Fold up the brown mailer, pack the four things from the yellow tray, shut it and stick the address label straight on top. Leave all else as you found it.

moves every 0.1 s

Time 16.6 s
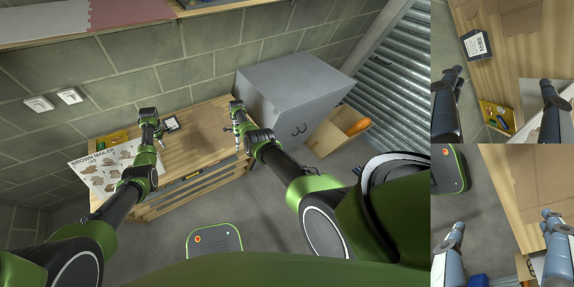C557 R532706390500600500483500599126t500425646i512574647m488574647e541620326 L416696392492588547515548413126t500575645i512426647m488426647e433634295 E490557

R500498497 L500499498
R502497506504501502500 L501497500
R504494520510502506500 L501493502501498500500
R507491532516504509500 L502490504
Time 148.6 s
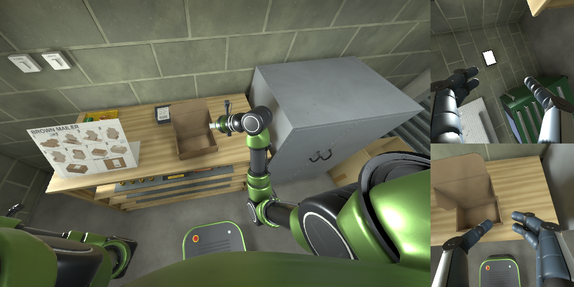C557 R508630359489577563599500517032t500475645i512524646m488524647e546656276 L310641262412542523531587462079t500549646i512452646m488452647e419655240 E490557

R501471499e500472500 L502470499e500472500
R502471499e500471501 L502470499e500471500
R502470499e500471501 L502470499e500471500
R502471499e500471500 L501471499e500471500
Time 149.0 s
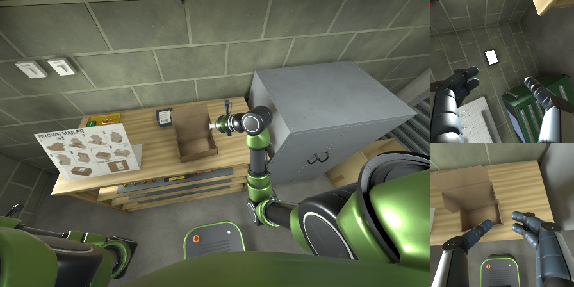C557 R508630359489577563599500517032t500475645i512524646m488524647e546656276 L310640262412542523531587462079t500549646i512452646m488452647e419655240 E490557

R501471499e500471500 L501470499e500471500
R501471499e500471499 L501471499e500471500
R501474499e501472497 L501473499e502471500
R501478499e502473494 L501477499e504473499
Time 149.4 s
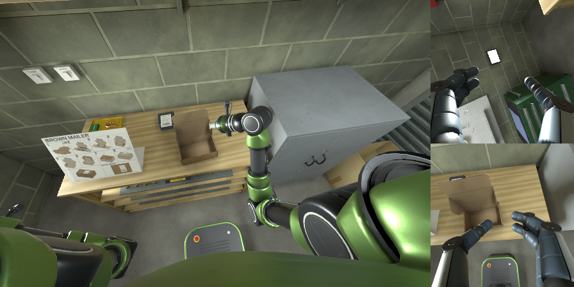C557 R508630359489577563599500517032t500475645i512524646m488524647e546656275 L310641262412542523531587462079t500549646i512452646m488452647e420655240 E490557

R502484499e502480495 L502483499e504479499
hold
L502495499
hold
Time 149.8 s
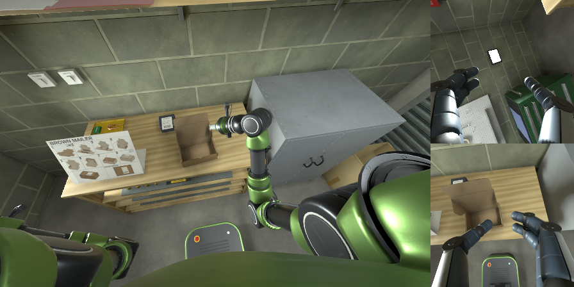C557 R508632359489577563599500517032t500475645i512524646m488524647e547656274 L310642262412542523531587462079t500549646i512452646m488452647e421656239 E490557

hold
B500501499
B498505494
B496510486
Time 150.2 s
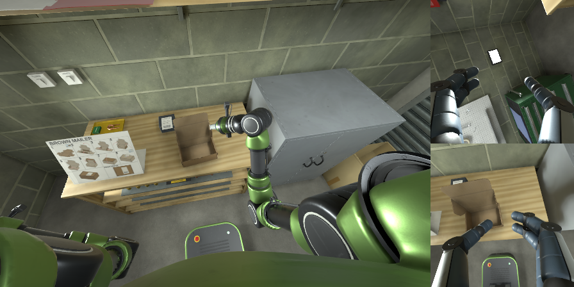C557 R508632359489577563599500517032t500475645i512524646m488524647e546656273 L310642262412542523531587461079t500549646i512452646m488452647e420655239 E490557

B493516477
B491522469
B489529461
B488534453
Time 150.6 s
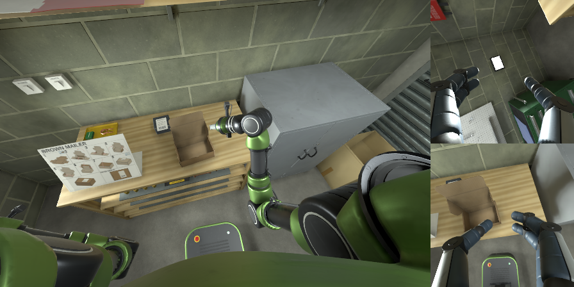C557 R508632359489577563599500517032t500475645i512524646m488524647e546656273 L310642261412541523531587462079t500549646i512452646m488452647e420656239 E490557

R498499499 B486539446
B485543440
B484548434
B483552429
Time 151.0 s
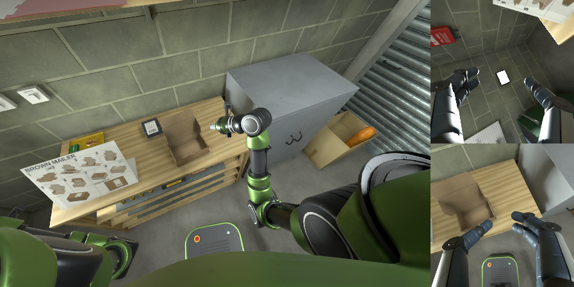C557 R508632359489577563599500517032t500475645i512524646m488524647e546656274 L310642262412542523531587462079t500549646i512452646m488452647e420656239 E490557

B481555424
B480558420
B480561417
B480563415
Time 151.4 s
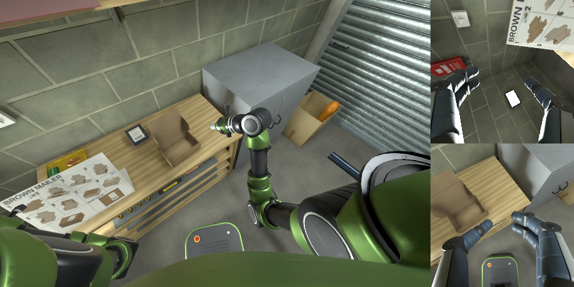C557 R508632359489577563599500517032t500475645i512524646m488524647e546656274 L310642262412542523531587462079t500549646i512452646m488452647e420656240 E490557

B479563413
B479564412
B479564412
B480564413
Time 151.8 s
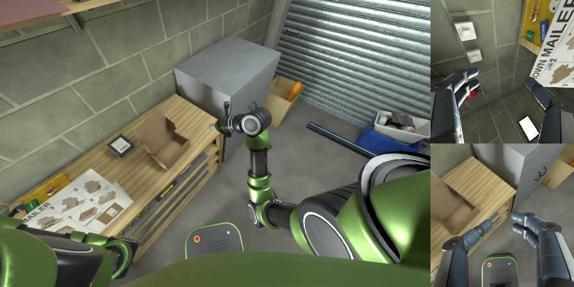C557 R508632359489577563599500517032t500475645i512524646m488524647e547656275 L310642262412542523531587462079t500549646i512452646m488452647e420656240 E490557

B480562415
B480560418
B481557421
B482555425
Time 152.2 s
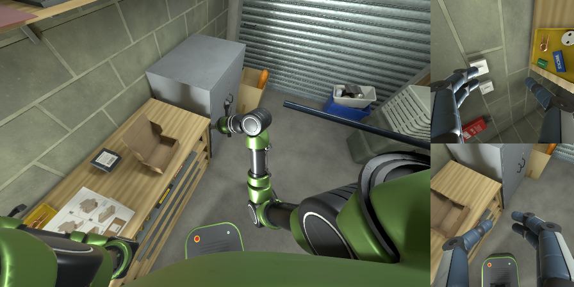C557 R508632359489577563599500517032t500475645i512524646m488524647e547656275 L310642262412542523531587462079t500549646i512452646m488452647e421656240 E490557

B483551429
B483547435
B485543441
B486538448
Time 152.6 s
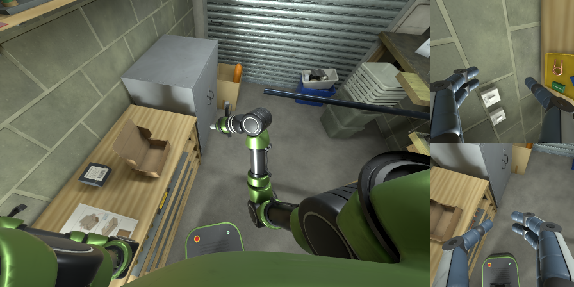C557 R509632359489577563599500517032t500475645i512524646m488524647e547656274 L310642262412542523531587462079t500549646i512452646m488452647e421656240 E490557

B488533454
B490527462
B492521470
B494515479
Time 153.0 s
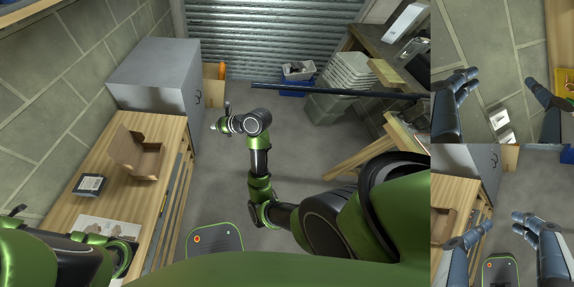C557 R509632359489577563599499517032t500475645i512524646m488524647e548656275 L311642262412542523531587462079t500549646i512452646m488452647e421656240 E490557

B496510487
hold
hold
hold
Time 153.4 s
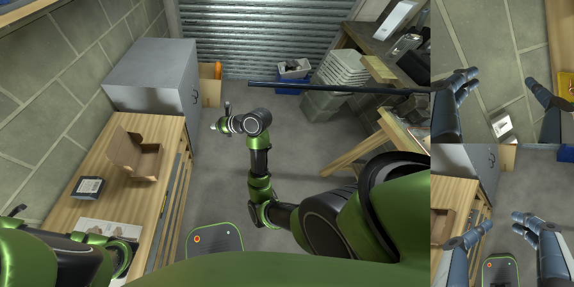C557 R509632359489577563599500517032t500475645i512524646m488524647e547656274 L310642262412542523531587462079t500549646i512452646m488452647e421656240 E490557

hold
hold
hold
E503500
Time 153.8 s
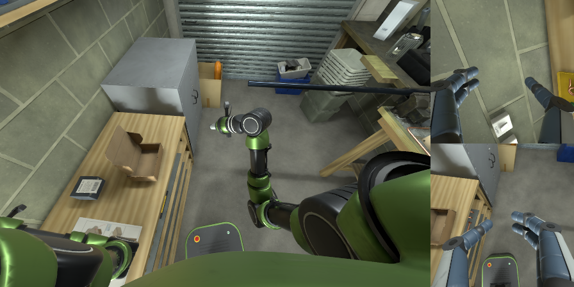C557 R508632359489577563599500517032t500475645i512524646m488524647e547656274 L310642262412542523531587462079t500549646i512452646m488452647e420655239 E490557

E519500
E548501
E583501
E614501
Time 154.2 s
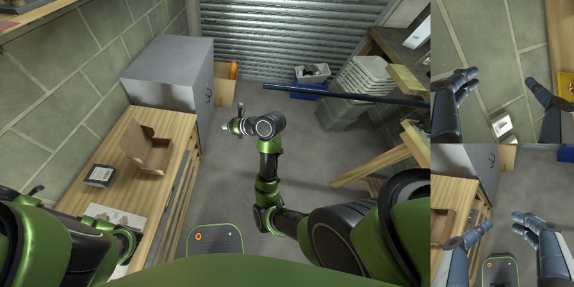C557 R527632356499577564600500502032t500475645i512524646m488524647e553656266 L317642290417542536525587457079t500549646i512452646m488452647e423655251 E499557

E634501
E641502
E632502
E609501
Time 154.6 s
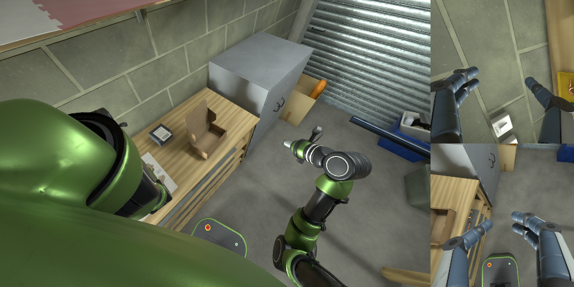C558 R590632323533577555586500449032t500475645i512524646m488524647e563656233 L376642378449542575498587451079t500549646i512452646m488452647e445655289 E531557

E574501
hold
hold
hold
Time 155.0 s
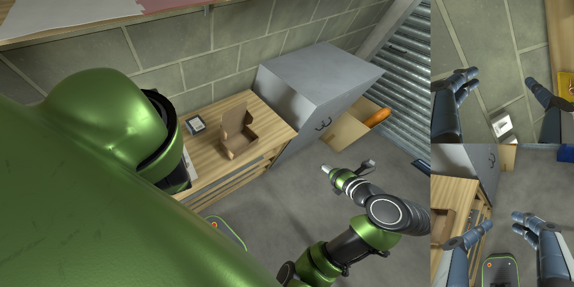C558 R609632297546577545570500429032t500475645i512524646m488524647e562656217 L417642405469542585486587453079t500549646i512452646m488452647e461655301 E545557

hold
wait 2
L499502497499500500500i500501500m500501500
L491517493495502498500t500498500i500503500m500502500
L481536487490505495500t500494499i500506500m500505500
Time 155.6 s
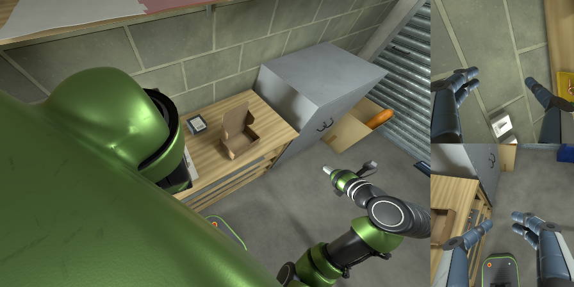C558 R610632297546577545570500428032t500475645i512524646m488524647e562656217 L417643405470543585486586452078t500548646i512453646m488453647e462655301 E546557

L472551483486508493500t500498500i500502500m500502500
L468559481485511492500t500501500i500499500m500499500
L467561480484511493500m500498500
L468562480483511493500
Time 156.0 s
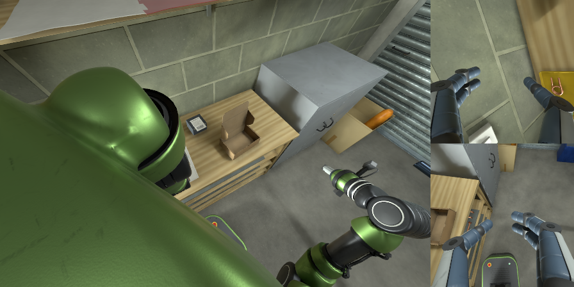C558 R610632297546577545570500428032t500475645i512524646m488524647e562656217 L408661400482557580487579440075t500547646i512454646m488454647e458655300 E546557

L469562479481508494500
L470561479480506495500
L470561479479506495500
L469561478479506495500
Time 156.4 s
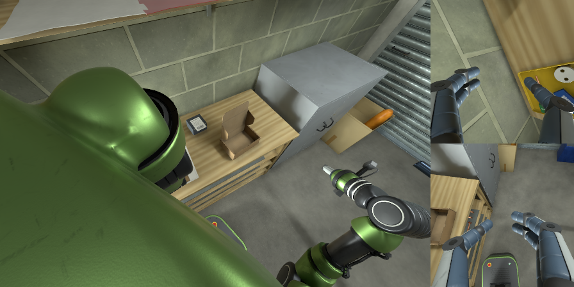C558 R610632297546577545570500428032t500475645i512524646m488524647e562656217 L399681394493574567486566426076t500547646i512454646m488454647e454654302 E546557

L469562478479506496500
L470561478479505497500
L475557478478501498500
L479551477478495498500
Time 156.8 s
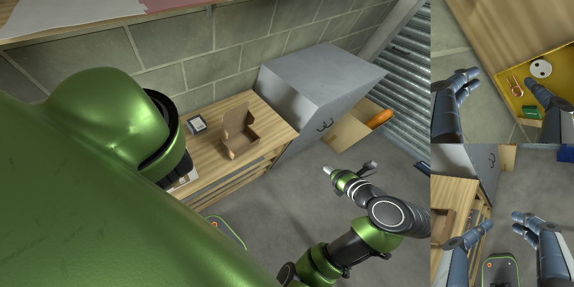C558 R610632297546577545570500428032t500475645i512524646m488524647e562656217 L390701387500587549483548414076t500547646i512454646m488454647e447651308 E546557

L486542477479488499500
L490534478481484500500
L494528479482482501500
L496523482484482501500
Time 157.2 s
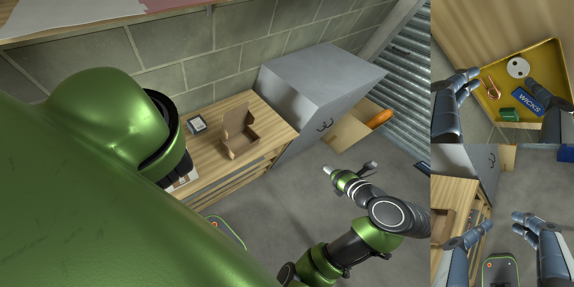C558 R610632297546577545570500428032t500475645i512524646m488524647e562656217 L386714380495596529497529404076t500547646i512454646m488454647e443647314 E546557

L498516486489486500500
hold
hold
hold
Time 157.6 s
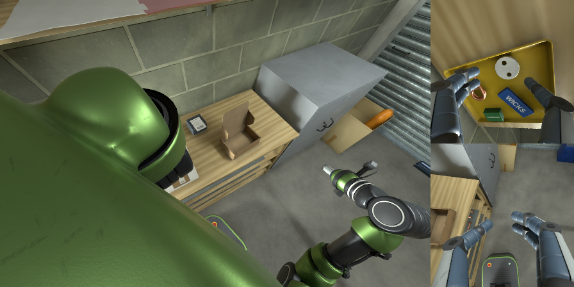C558 R610632297546577545570500428032t500475645i512524646m488524647e562656217 L385718376492598519509519402076t500547646i512454646m488454647e441645316 E546557

hold
hold
L500501499494496497500t500498500i500502500m500502500
L500505498489493494500t500492500i500507500m500506500
L501514498486492493500t500497500i500503500m500503500
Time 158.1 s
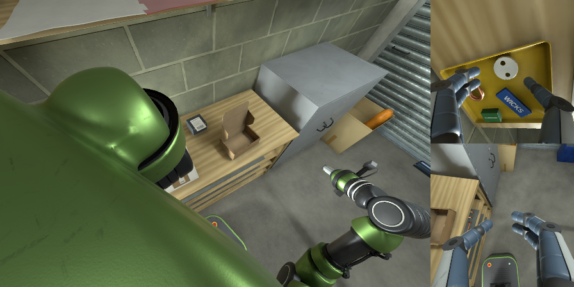C558 R610632297546577545570500428032t500475645i512524646m488524647e562656217 L385719377494599514512514402072t500545646i512456646m488456647e438643320 E546557

L501524498488493493500t500491499i500508500m500508500
L501528498492495495500t500502500i500498500m500499500
L501526498
L502517497i500496500
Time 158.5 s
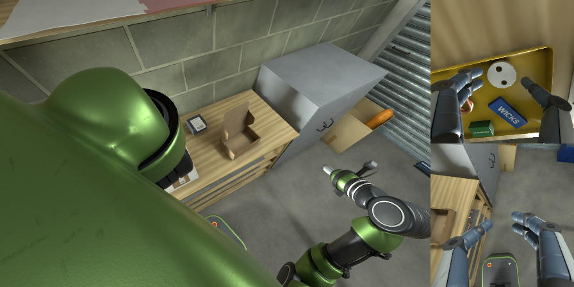C558 R610632297546577545570500428032t500475645i512524646m488524647e562656217 L385727376500600503519503402067t500542646i512458646m488458647e430631331 E546557

hold
L501502497t500501500
hold
Lt500501500
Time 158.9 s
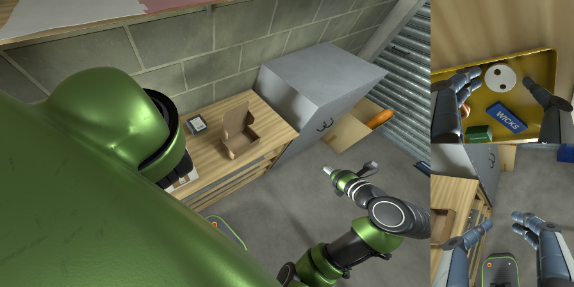C558 R610632297546577545570500428032t500475645i512524646m488524647e562656217 L385729376500600502519502402070t500544646i512457646m488457647e428628334 E546557

hold
Lt500495500i500505500m500505500
hold
Li500505500m500505500
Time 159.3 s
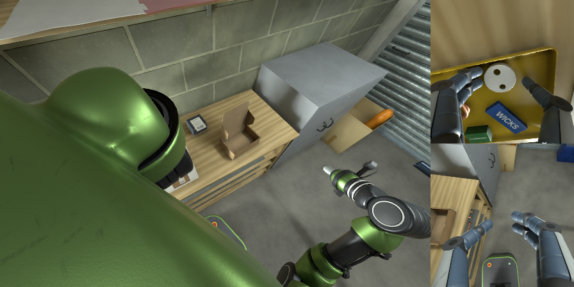C558 R610632297546577545570500428032t500475645i512524646m488524647e562656217 L385729376500600502520502402065t500542645i512460646m488460647e427628334 E546557

Lt500495500i500505500m500505500
Lt500495500i500505500m500505500
Lt500495500i500505500m500505500
Lt500495500i500505500m500505500
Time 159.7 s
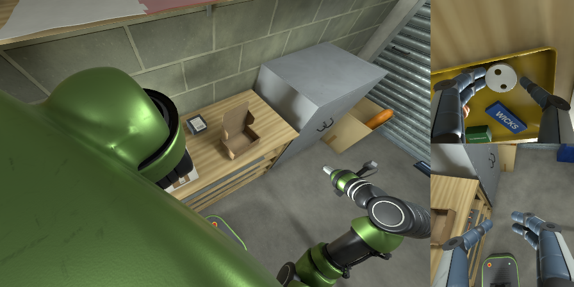C558 R610632297546577545570500428032t500475645i512524646m488524647e562656217 L385729376500600502520502402056t500538645i512465646m488465647e427628334 E546557

Lt500495500i500505500m500505500
Lt500495500i500505500m500505500
Lt500499500i500505500m500505500
Lt500497500i500502500m500502500
Lt500490498i500506499m500506499
Lt500483496i500510497m500510497
Lt500482496i500511497m500512497
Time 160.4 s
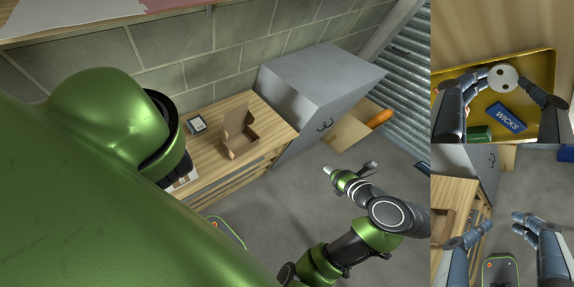C558 R610632297546577545570500428032t500475645i512524646m488524647e562656217 L385729376500600502519502402048t500534645i512470646m488470647e428628334 E546557

Lt500482496i500513497m500513497
hold
Lt500483497
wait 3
L500499499
L500497499
L500490499
L500481499500501499500
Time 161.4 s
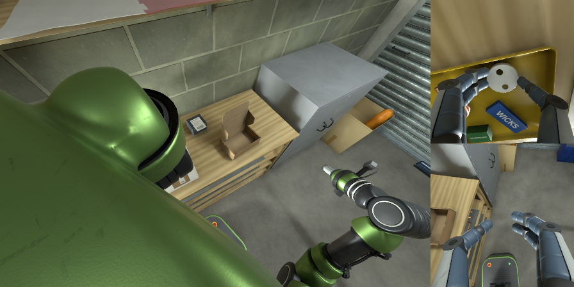C558 R610632297546577545570499428032t500475645i512524646m488524647e562656217 L386728376500600502519502402047t500534645i512470646m488470646e428629333 E546557

L500478498499501499500
L501483498
L501490498
hold
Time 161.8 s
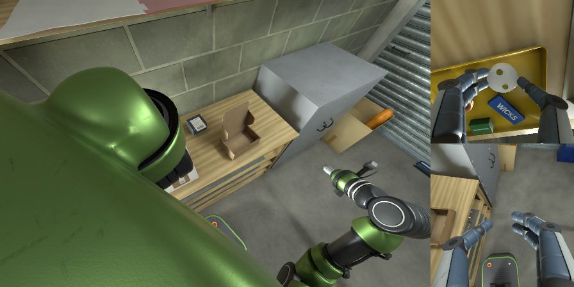C558 R610632297546577545570500428032t500475645i512524646m488524647e562656217 L386723376501600501519501402047t500534645i512470646m488470646e431633330 E546557

L500498499
hold
L500498499500501499500
L504496502501507497500
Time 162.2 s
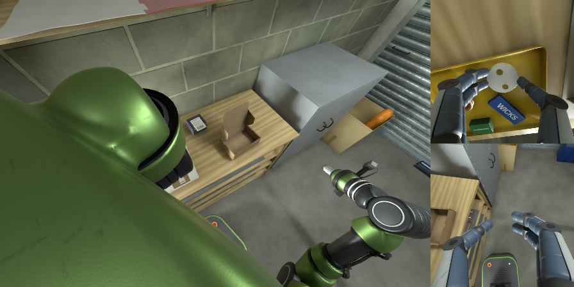C558 R610632297546577545570500428032t500475645i512524646m488524647e562656217 L386723376501600501518501402047t500534645i512470646m488470646e431633330 E546557

L508492506501514494500
L512490510501520492500
L513489512501522490500
L514489513501523490500
